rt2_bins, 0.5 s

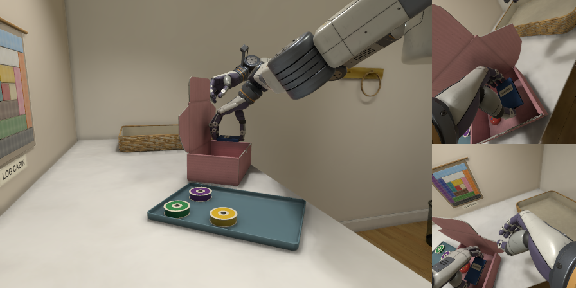R 688 -178 240, -10 76 -65, 99 14 0, 12, tips 15 34 124, 21 60 126, 4 60 126, -12 60 122, -27 62 109. L 593 -65 108, 1 0 -100, -99 -12 -1, 72, tips 15 -2 125, 21 -89 125, 4 -89 125, -13 -89 122, -28 -86 109. Base. Camera 277 780 265, 39 -90 -20, -92 -40 1

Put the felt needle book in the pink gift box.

0 128 128 128 128 128 128 224 128 128 128 128 128 128 128 128 128 128 128 128 128 128 128 128 128 105 128 128 128 103 128 128 128 128 128 128 128 128 128 128 128 128 128 128 128 128 128 128
